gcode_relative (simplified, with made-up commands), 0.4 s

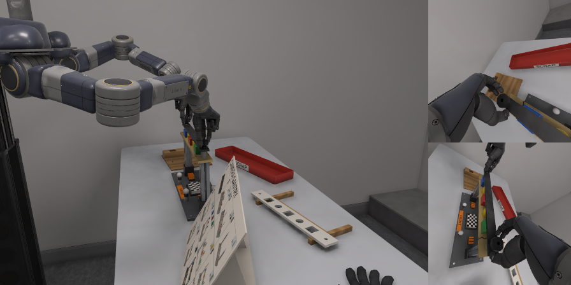R 550 -87 1024, 1 -1 -100, 51 86 0, 41, tips 16 19 124, 24 74 125, 6 74 126, -10 42 58, -22 41 52. L 546 263 1026, -1 0 -100, -51 -86 0, 41, tips 15 -19 124, 24 -74 126, 7 -75 125, -10 -42 57, -22 -41 52. Base. Camera 333 -1144 1340, 22 93 -29, 97 -24 -2

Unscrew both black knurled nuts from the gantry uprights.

T1 G91 G1 X-0.1 Y0.5 Z-0.3 A-0.1 B0.3 C-32.8 S44.5
T1 M100 (ring) 0.0 -0.5 4.5
T1 M100 (little) 0.9 -1.1 2.8
T2 G91 G1 X-0.1 Y0.0 Z-0.5 A0.0 B-0.1 C-33.0 S43.9
T2 M100 (ring) 0.1 0.2 3.3
T2 M100 (little) 0.4 1.0 3.3
